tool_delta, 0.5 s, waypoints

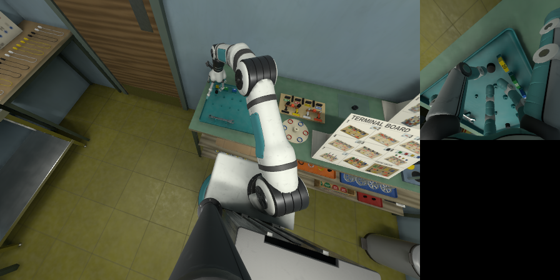R 48 756 676, 0 100 0, 97 0 -26, 29, tips 0 -23 147, 113 -36 129, 13 18 146, -13 18 146, -111 -36 131. Base. Camera 818, 0 93 36, 100 0 0

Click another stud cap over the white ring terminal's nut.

R504500542500500500499t500500500i500500500m499500500r500501500l498499498 B500500500
